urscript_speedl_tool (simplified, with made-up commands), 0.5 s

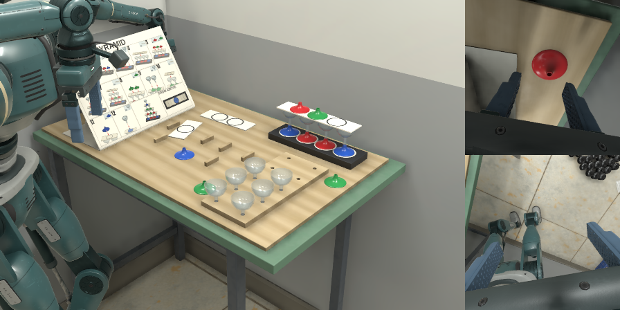R -281 450 972, 0 100 0, -8 0 -100, 110. L -258 727 1982, 16 98 -15, 69 0 72, 55. Base. Camera 807, -1 48 88, 100 1 0

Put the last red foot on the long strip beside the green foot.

right: speedl(in_tool([0.000, 0.000, 0.000, 0.00, 0.00, 0.00]), a=5)
right: rq_move(0)
left: speedl(in_tool([0.001, 0.001, 0.021, 0.00, 0.00, 0.00]), a=5)
left: rq_move(128)
set_base([0.000, 0.000, 0.000])
